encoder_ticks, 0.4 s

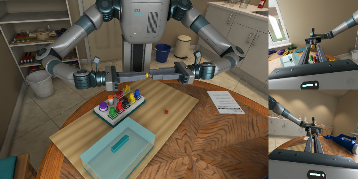R joints 42 52 -49 106 147 -49 99, 547 -101 996, 0 100 0, 100 0 0, 9. L joints 54 39 -66 109 141 -29 104, 546 -52 998, 0 -100 0, -100 0 0, 33. Torso joints 655. Camera 1129 -252 1382, -78 15 -61, 17 99 3
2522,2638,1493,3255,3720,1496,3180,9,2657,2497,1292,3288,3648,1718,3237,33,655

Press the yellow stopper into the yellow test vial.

2522,2638,1492,3255,3720,1496,3180,0,2661,2485,1284,3284,3641,1728,3241,43,655
